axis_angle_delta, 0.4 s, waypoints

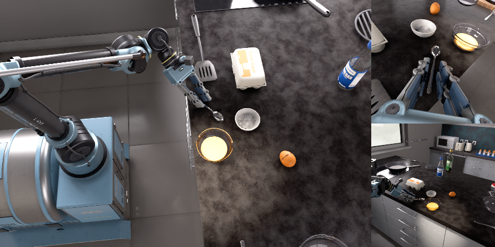R 745 50 942, 55 -61 -58, -76 -64 -4, 23. Camera 650 -552 1980, 3 44 -90, 100 -9 -2

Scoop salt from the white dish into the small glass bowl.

position: -0.2 -0.2 0.0; rotation: 0.00 -1.00 0.00 0.4; gripper: 1.3
